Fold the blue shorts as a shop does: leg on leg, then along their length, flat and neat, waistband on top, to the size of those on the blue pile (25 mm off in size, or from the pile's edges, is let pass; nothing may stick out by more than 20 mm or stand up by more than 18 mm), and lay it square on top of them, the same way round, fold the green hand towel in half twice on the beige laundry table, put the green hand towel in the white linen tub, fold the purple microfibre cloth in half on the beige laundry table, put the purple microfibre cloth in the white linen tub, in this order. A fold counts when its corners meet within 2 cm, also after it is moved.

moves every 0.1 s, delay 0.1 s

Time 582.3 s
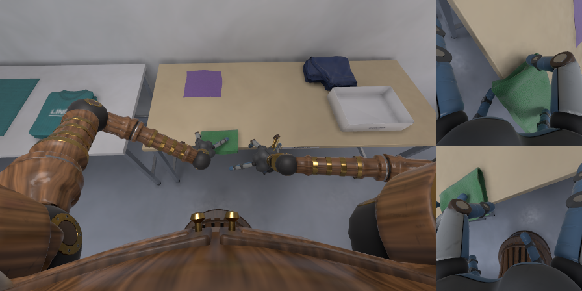C562 R549711345479584551537555425091t500445679i646500657m500555679r354500657e654607283 L478724368495578562469439573104t500562679i646500658m500438679r355500658e397611336

L494499510t500501500
L496498505t500497500m500503500
L499498501i499500501m500505499r500500499
L500497499t500498500i500501500m500502500
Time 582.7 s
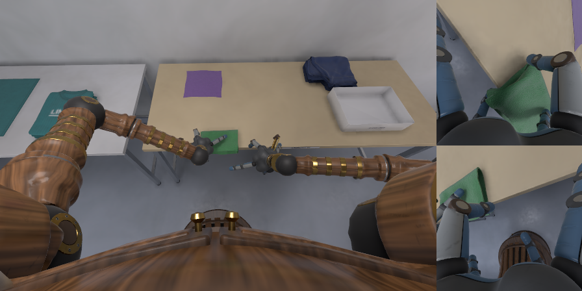C562 R549711345479584551537555425091t500445679i646500657m500555679r354500657e654607282 L477724372495578562469440573104t500562679i646500658m500438679r355500658e396609337

L501497497t500498500i500501500m500502500
L500497497t500495499i497500502m500507499r498500498
L500497497t500495500i500499500m500505500r495500495
L500497497t500497500m500503500r495500495
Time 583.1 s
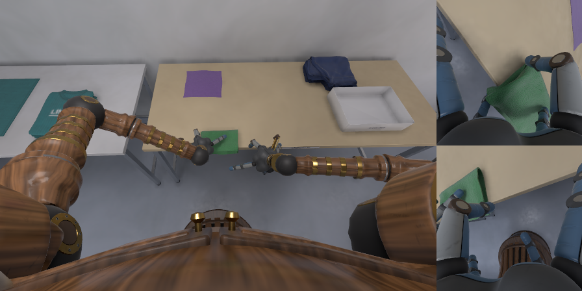C562 R549711345479584551537555425091t500445679i646500657m500555679r354500657e654607282 L477723371495578562469440573094t500557678i644500659m500443678r360500662e396608337

L500498496t500494499i497500503m500508499r497500498
L501498496t500496500i501500499m500504500r494500495
L501497496t500496500i501500499m500504500
L500497497t500500501r497500497
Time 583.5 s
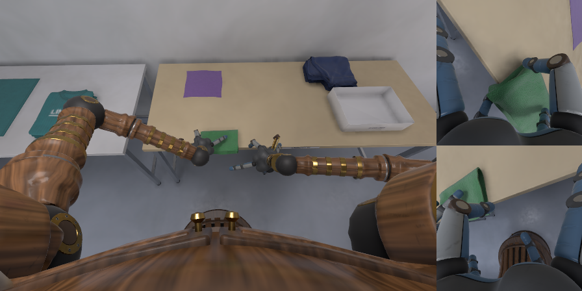C562 R549711345479584551537555425091t500445679i646500657m500555679r354500657e654607282 L478722370495578562469440573083t500552678i644500659m500449678r356500659e396608337

L500497497t500496499i498500502m500507499r501500501
L500497496t500496500i500500499m500503500r499500499
L500497496t500496500m500504500r499500499
L500498496t500497501m500503501
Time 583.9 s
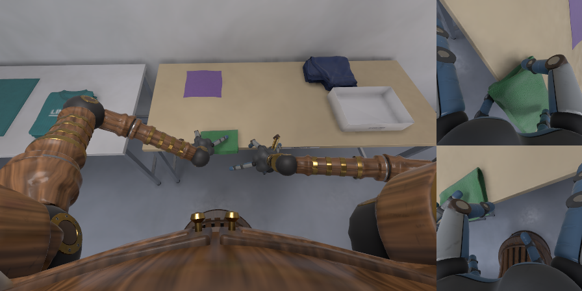C562 R549711345479584551537555425091t500445679i646500657m500555679r354500657e654607282 L478721369495578562469440573075t500548678i644500660m500453678r355500658e396608337

L500498497t500496501
L500498497t500496500m500504500
Lt500498499r498500498
L500499498t500494498i503500497m500509498r500500499
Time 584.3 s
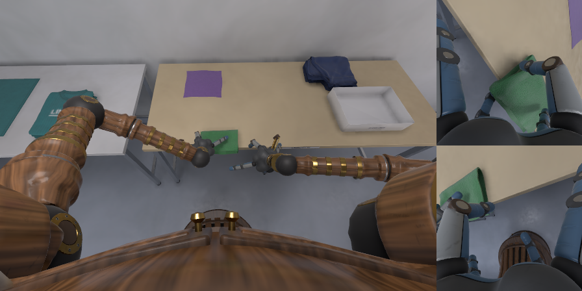C562 R549711345479584551537555425091t500445679i646500657m500555679r354500657e654607282 L478721368495578562469440573067t500543679i640500662m500457679r356500660e396608337

Lt500491497i499500501m500513496r504500503
Lt500490497i496500503m500514495r507500506
Lt500493498i494500504r506500505
Lt500499500i494500504m500501500r505500503
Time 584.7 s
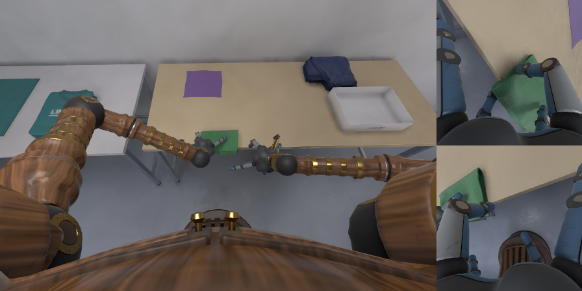C562 R549711345479584551537555425091t500445679i646500657m500555679r354500657e654607282 L478721367495578562469440573045t500534676i636500666m500469675r364500666e396608337

L499499499t500502502i500500499m500499502r502500501
L499499498i506500496r498500498
L500498497t500500501i508500494m500501501r493500495
L501498496t500497499m500504499
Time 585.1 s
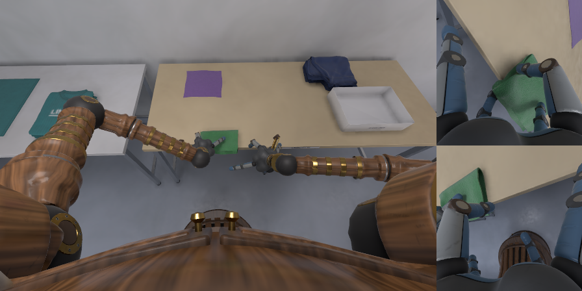C562 R549711345479584551537555425091t500445679i646500657m500555679r354500657e654607282 L478721367495578562469440573047t500535677i630500670m500468677r372500671e396608337

L501498497t500495499i504500497m500506498r494500496
L500498497t500495499i503500498m500506498r497500498
L500498497t500495499i503500498m500506498r499500499
L500498497t500495499i501500499m500506498r502500501
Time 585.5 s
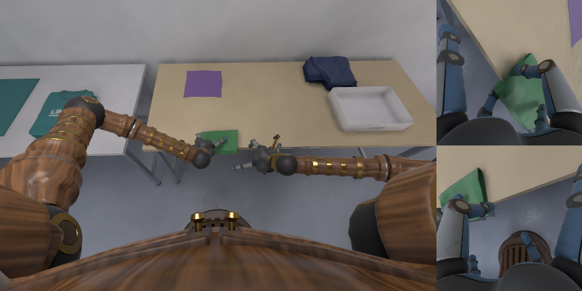C562 R549711345479584551537555425091t500445679i646500657m500555679r354500657e654607282 L479720366495578562469440573036t500529676i632500669m500474675r366500668e396608337

L500498497t500495499i499500501m500507498r503500502
L500498496t500496499i498500501r506500504
L500498496t500496499i499500500m500505499r506500504
L500498497i499500501
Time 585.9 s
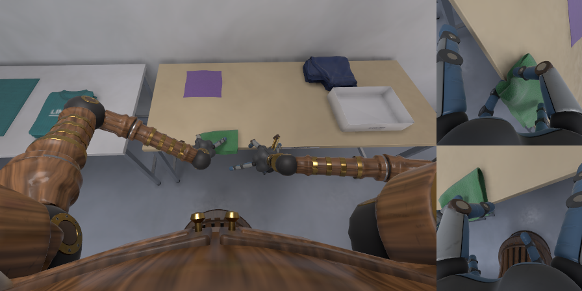C562 R549711345479584551537555425091t500445679i646500657m500555679r354500657e654607282 L479719365495578562469440573024t500524675i630500671m500480673r371500671e396608337

L500498497t500497499i495500503m500503499
L501498497m500503499
Lt500498500i497500501
L500499498t500498500i498500501m500502500
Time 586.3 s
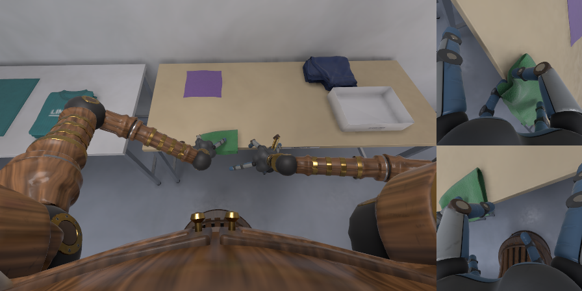C562 R549711345479584551537555425091t500445679i646500657m500555679r354500657e654607282 L480719364495578562469440573018t500521674i625500673m500483673r374500673e397609337

L500499497i497500502m500502500
L500499497t500498500i495500502m500503500r501500500
L500499498t500498499i497500501m500503499
Lt500497499i498500501m500503499r502500501
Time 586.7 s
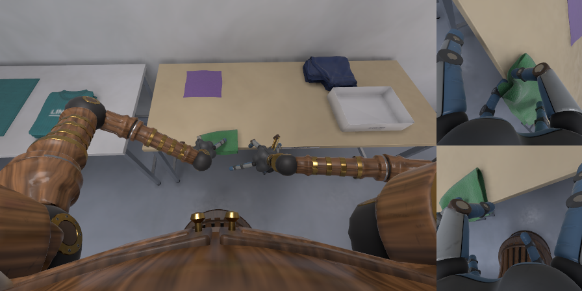C562 R549711345479584551537555425091t500445679i646500657m500555679r354500657e654607282 L480719363495578562469440573015t500519675i620500675m500485673r375500673e397609337

Li496500501m500503499r504500502
hold
Lt500498500i497500501
Li499500501m500503499r503500501
Lt500497500r503500501
Lt500497499r503500501
Lt500497499m500504499r503500501
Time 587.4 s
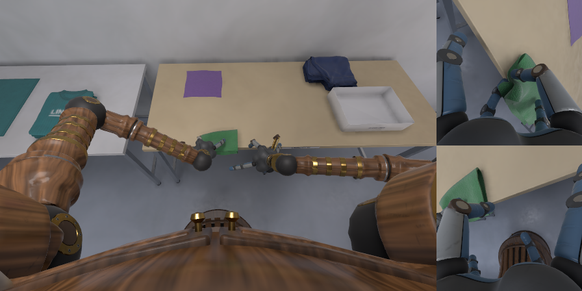C562 R549711345479584551537555425091t500445679i646500657m500555679r354500657e654607282 L480719363495578562469440573010t500517675i616500677m500487673r382500676e397609337

Lt500497499
hold
Lt500496499m500504498
Lm500505498
hold
Lt500496498
Lm500506497
Lt500489494i503500498m500515491r497500499
Lt500480487i504500498m500527480r496500498
Lt500478485i502500499m500529477r499500499
L499501499i499500500r501500500
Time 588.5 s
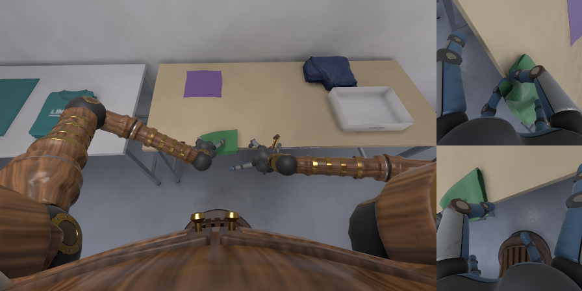C562 R549711345479584551537555425091t500445679i646500657m500555679r354500657e654607282 L480719363495578562469440573004t500513675i618500676m500490673r382500676e397609337

L499502499t500485490i497500501m500523484r503500501
Lt500489493m500517489
L498500500t500491495i502500499m500515491r499500500
L498500501t500498498i513500493m500505497r486500493
